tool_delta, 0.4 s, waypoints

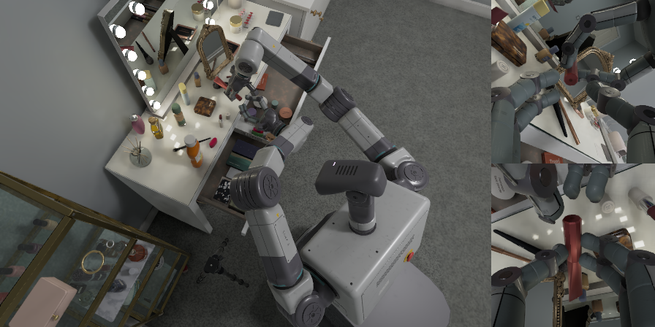R -25 848 649, -20 96 19, -67 0 -74, 10, tips 0 -13 145, 12 15 146, -12 13 146. L 19 859 609, -74 -4 67, 39 -84 37, 26, tips 0 22 145, 12 -22 146, -12 -21 146. Camera 1727, 2 92 38, 100 -2 0

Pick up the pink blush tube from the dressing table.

R500500500499501499490t500513494i500489496m500489496 L499499521501500499498t500499501i500501501m500501501
